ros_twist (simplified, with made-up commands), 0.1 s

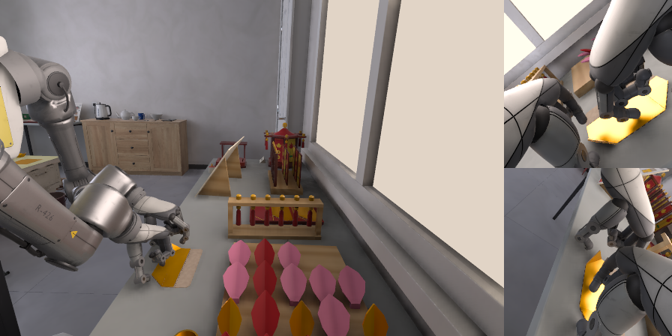R 468 132 7, 19 -1 -98, -2 100 -2, 27, tips 15 21 122, 17 81 123, 7 47 80, -11 44 72. L 452 231 19, 26 6 -96, -94 -22 -27, 26, tips 15 -21 122, 17 -81 124, 7 -47 80, -11 -43 71. Base. Camera 833 -303 412, -28 92 -27, 96 29 2

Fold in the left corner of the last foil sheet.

right_twist: {linear: {x: 0.000, y: 0.000, z: 0.000}, angular: {x: 0.00, y: 0.00, z: 0.00}}
right_gripper: {position: 0.028}
right_thumb: {thumb_x: 0.000, thumb_y: 0.000, thumb_z: 0.000}
right_index: {index_x: 0.000, index_y: 0.000, index_z: 0.000}
right_middle: {middle_x: 0.000, middle_y: 0.000, middle_z: 0.000}
right_ring: {ring_x: 0.000, ring_y: 0.000, ring_z: 0.000}
left_twist: {linear: {x: 0.039, y: -0.005, z: -0.013}, angular: {x: 0.00, y: 0.00, z: 0.00}}
left_gripper: {position: 0.026}
left_thumb: {thumb_x: 0.000, thumb_y: 0.000, thumb_z: 0.000}
left_index: {index_x: 0.000, index_y: 0.000, index_z: 0.000}
left_middle: {middle_x: 0.000, middle_y: 0.000, middle_z: 0.000}
left_ring: {ring_x: 0.000, ring_y: 0.000, ring_z: 0.000}
cmd_vel: {linear: {x: 0.000, y: 0.000}, angular: {z: 0.00}}
